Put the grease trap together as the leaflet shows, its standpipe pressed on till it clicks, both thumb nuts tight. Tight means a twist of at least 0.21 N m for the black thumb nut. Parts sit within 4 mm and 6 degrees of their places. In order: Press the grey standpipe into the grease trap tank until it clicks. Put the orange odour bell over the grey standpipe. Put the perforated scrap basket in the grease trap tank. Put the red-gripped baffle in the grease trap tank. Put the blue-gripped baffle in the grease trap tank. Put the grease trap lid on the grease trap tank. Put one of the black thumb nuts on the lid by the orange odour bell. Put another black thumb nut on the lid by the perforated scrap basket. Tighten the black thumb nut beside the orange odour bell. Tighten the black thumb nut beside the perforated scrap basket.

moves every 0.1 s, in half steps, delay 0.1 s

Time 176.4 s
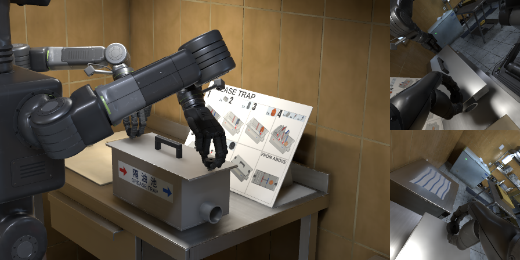C517 R510645631500600500560500420028t514525624i524569625m507569625r490541557l478541552e505570580 L456645695500600500440500580028t515475624i524431625m506431625r490457556l478458551e367599720

R499498498500408500500t500497500i500503500m500504500 L499498498502408499500t500505500i500497500m500496500r500501502l500501501e438472503
R498498497500404500500i500501500m500502500 L498494497502404499500t499504500m500496500r500502506l501502505
R498496497500410500500t500497500r500500502l501500502 L500494496499410498500m500498500r500502504l500502503
R501498497500416500500t500498500i500501500r500499504l500500503e510494433 L502496496499416498500i500499500r500503504l501502505e485468498
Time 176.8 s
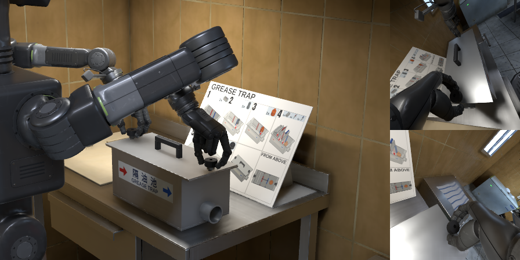C517 R510645631500600499595500470034t514522624i524571625m506572625r490541557l478541552e507568569 L455645695500600500405500530036t515479624i524429625m507427625r490459560l478460555e357594720

R501500497500416500500m500501500l500499503 L503498498500416500500r500502504l500500503e498462497
R499500498501416502500t501500500r500500506l500500503 L501498497500416500500
R498498497501412502500 L501498497500410500500l500500502
R499496498502406499500l501500502e506522403 L501496497502404499500t500499500r500500502l501501502e555478494
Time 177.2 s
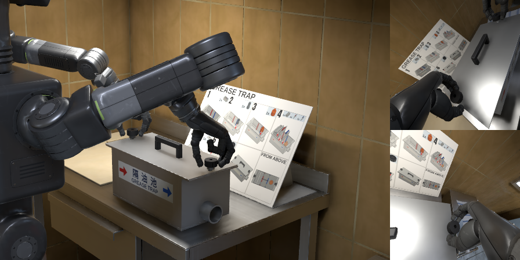C517 R510645631499600499598501522036t515521624i524572625m506572625r490540562l478540556e508568558 L455645695499600499402499479037t515479624i524428625m507427625r490461564l478460558e358589719

R499498498502402499500r500500502l500500502 L501496497502400499500
R499498498503402501500r500500502 L499496498502400499500r500499501
R500498496501406502500l500500501e493526424 L499498498500404500500r500499501e592484481
R501498497501414502500 L499498498501412502500
